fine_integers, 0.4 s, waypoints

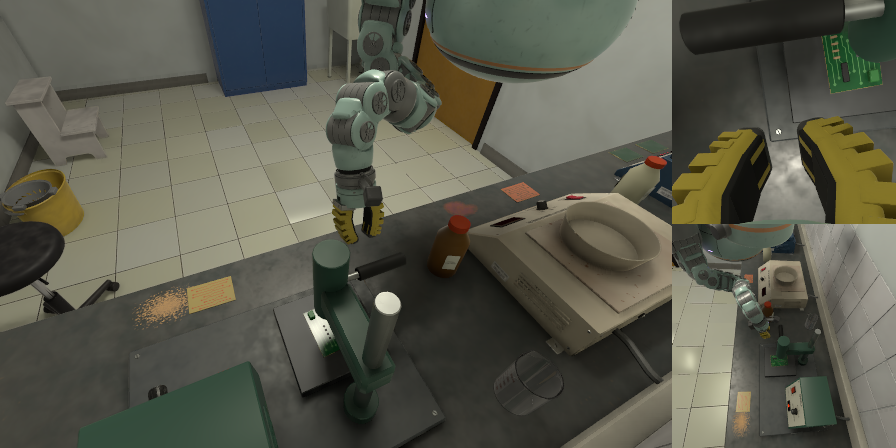R 194 364 212, -22 25 -94, 75 66 0, 20. Camera 136 770 640, 18 -68 -71, -96 -28 3
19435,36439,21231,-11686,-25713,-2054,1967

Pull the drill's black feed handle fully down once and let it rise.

19415,36424,23727,-11680,-25714,-2050,1884
